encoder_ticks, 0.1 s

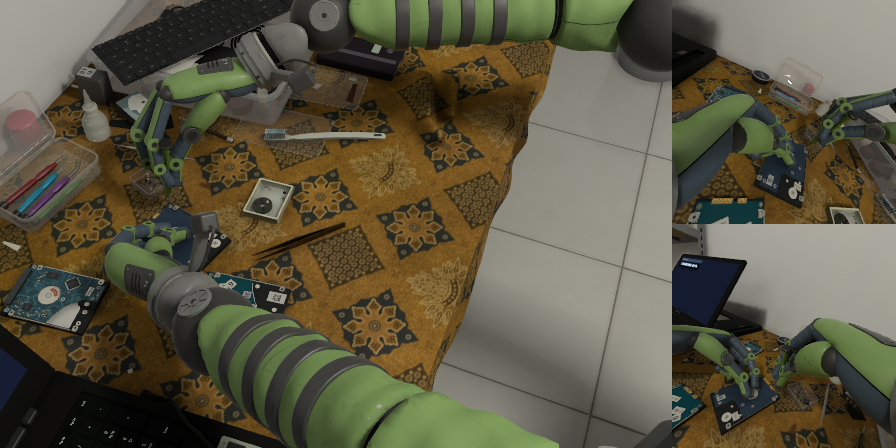R joints 11 84 65 37 -46 30 -21, 934 8 802, 18 52 -83, 83 38 42, 0, tips 13 37 145, 23 46 143, 5 52 144. L joints 10 67 21 63 52 5 -33, 914 59 759, 23 -79 -57, -95 -30 4, 0, tips 15 -32 146, 21 -51 144, 0 -33 81. Torso joints 313. Camera 531 489 1453, 24 -58 -78, -92 -38 0
2175,3007,2789,2473,1530,2388,1811,0,13,37,145,23,46,143,5,52,144,2166,2811,2285,2762,2643,2105,1677,0,15,-32,146,21,-51,144,0,-33,81,313

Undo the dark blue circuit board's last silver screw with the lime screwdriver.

2173,2998,2785,2476,1531,2391,1819,0,14,55,143,22,40,141,5,35,135,2167,2814,2288,2761,2641,2103,1674,0,13,-31,145,21,-51,144,0,-34,81,312
